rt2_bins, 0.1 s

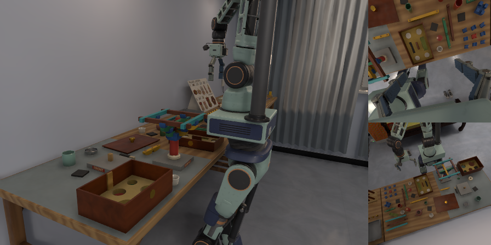R 225 -263 1152, 0 0 -100, -1 -100 0, 138. Base. Camera -245 1054 1273, 43 -87 -25, -89 -45 3

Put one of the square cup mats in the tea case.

0 142 134 119 128 128 125 30 128 128 128
